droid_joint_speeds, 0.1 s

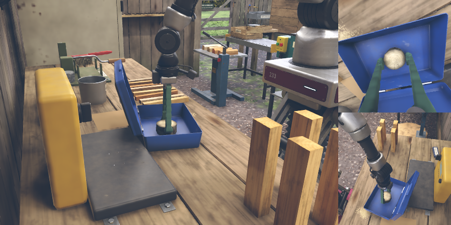R joints 2 52 -9 104 18 24 -10, 550 -75 34, 1 0 -100, 25 97 0, 65. Torso joints 319. Camera 894 747 428, -37 -85 -37, -92 39 0

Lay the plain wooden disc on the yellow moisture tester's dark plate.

[-0.01, 0.01, -0.01, -0.03, -0.01, 0.03, 0.01, 0.41, 0.000]
